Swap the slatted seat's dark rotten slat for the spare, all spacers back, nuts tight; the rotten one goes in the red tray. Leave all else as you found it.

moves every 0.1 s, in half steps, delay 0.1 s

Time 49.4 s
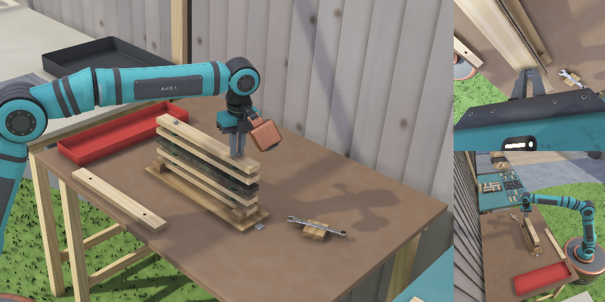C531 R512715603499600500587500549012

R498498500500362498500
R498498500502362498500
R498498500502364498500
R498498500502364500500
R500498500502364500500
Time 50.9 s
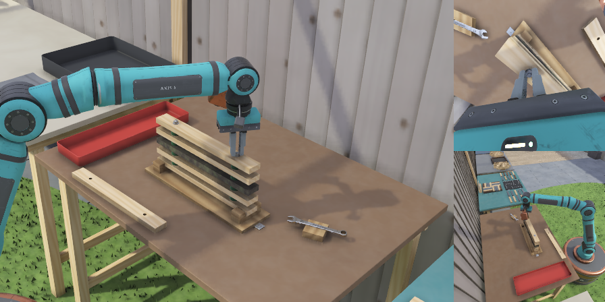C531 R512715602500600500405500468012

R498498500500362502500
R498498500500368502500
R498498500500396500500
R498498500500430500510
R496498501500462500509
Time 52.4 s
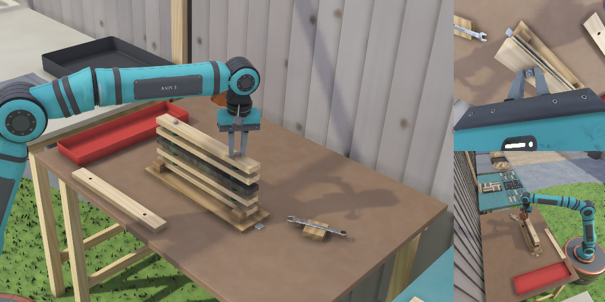C531 R512715603500600500400500503021

R498498498500638500500
R498498500500638500500
R496496501500636498500
R496496501500636498500
R496496499500636498500
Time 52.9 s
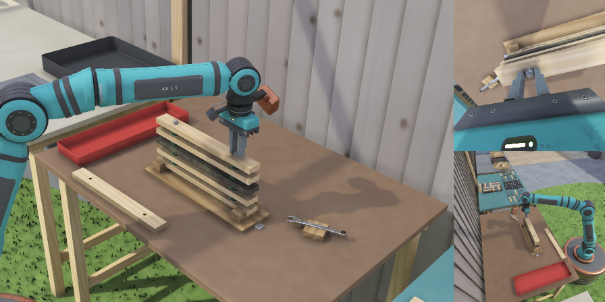C531 R512715603500600500447500585021

R498496498500638500500
R498496498500638500500
R498498500500638500500
R496498501498638500500
R496496501498638500500
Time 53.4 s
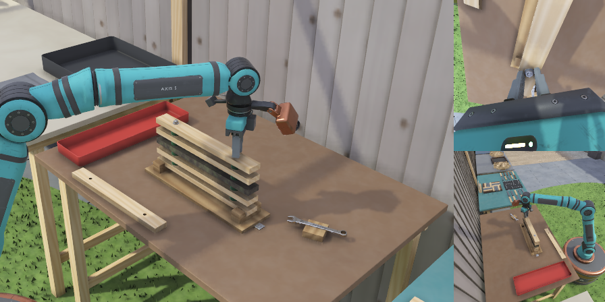C531 R512715602500600501533499594021

R498496500498638500500
R498496498498636500500
R498498498500636500500
R498498498500636500500
R498496500500638500500
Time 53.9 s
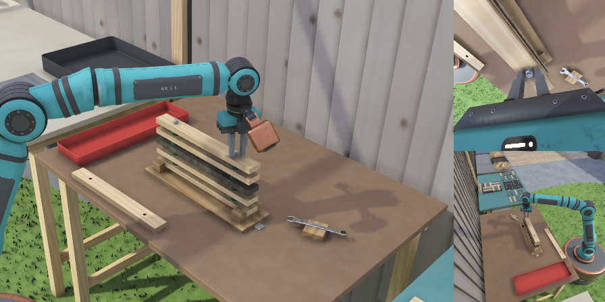C531 R512715602500600500597500525021

R498496500498638500500
R498496500498632500500
R496498499500604500500
R496496499500570500500
R496496499500538500500
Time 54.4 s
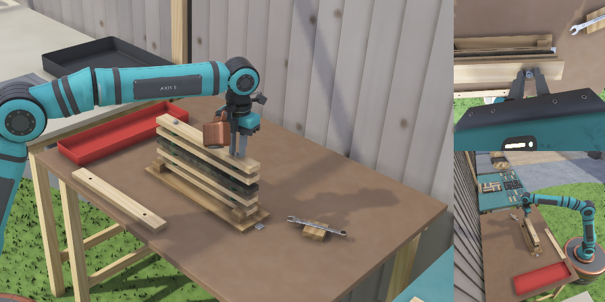C531 R512715603501600500580499440021

hold
R498498500
R498498500500500500486
hold
hold
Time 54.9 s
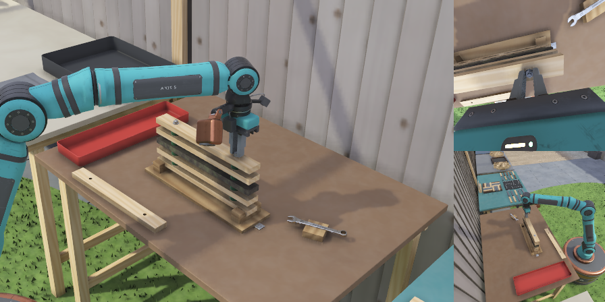C531 R512715603500600500572499431013

hold
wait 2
R498496498500456500500
R498496498500412500500
R498496498500376500500
R498496498500366500500
